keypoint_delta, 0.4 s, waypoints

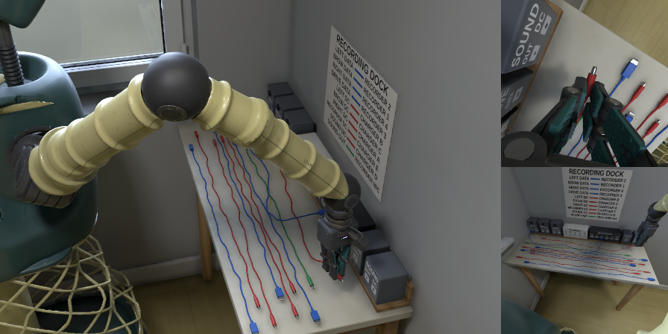R 200 1045 1034, 1 100 0, -89 1 -47, 8. Base. Camera 1904, 0 59 81, 100 0 0

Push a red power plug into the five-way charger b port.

R465499642487501502511501498 B500500500
